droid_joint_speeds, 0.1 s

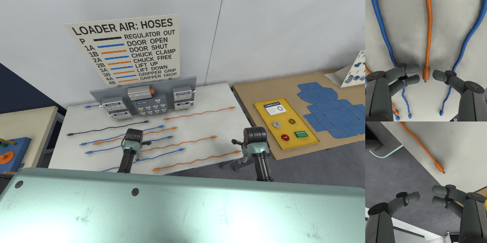R joints -13 13 116 0 -108 26, 318 -339 89, -10 -23 -97, 91 -41 0, 21, tips 0 -20 129, 12 19 131, -12 19 131. L joints -13 3 102 -11 -93 16, 327 307 10, -6 24 -97, -96 -26 0, 22, tips 0 20 130, 12 -19 131, -12 -19 131. Torso joints 862. Base. Camera 118 4 787, 50 3 -86, 6 -100 0

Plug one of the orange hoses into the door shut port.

[0.00, 0.00, 0.00, 0.00, 0.00, 0.00, 0.83, 0.000, 0.000, 0.000, 0.000, 0.000, 0.000, 0.000, 0.000, 0.000, -0.01, 0.00, -0.05, 0.00, 0.06, 0.01, 0.82, 0.000, 0.000, 0.000, 0.000, 0.000, 0.000, 0.000, 0.000, 0.000, 0.000, 0.000, 0.000, 0.00]
